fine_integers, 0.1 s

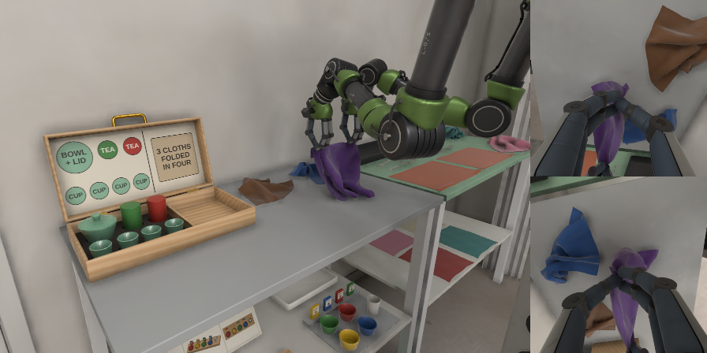R 537 -93 1031, 0 -1 -100, -100 7 0, 0, tips 0 -6 145, 12 8 146, -12 6 147. L 537 73 1034, 1 0 -100, 99 10 1, 0, tips 0 4 145, 12 -6 146, -12 -7 147. Base. Camera -204 841 1290, 76 -57 -32, -60 -80 -1
53740,-9287,103058,21375,-22918,56,0,0,-569,14524,1151,779,14555,-1152,583,14688,53673,7258,103396,20971,23273,40,0,0,369,14498,1151,-578,14625,-1152,-698,14654,0,0,0

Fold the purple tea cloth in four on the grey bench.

53813,-8687,106786,21362,-22903,29,0,0,1772,13133,1151,-792,13745,-1152,-1329,13672,53645,7869,107126,21008,23298,17,20,0,-1925,13132,1152,1194,13718,-1151,1106,13790,-3,-14,-2
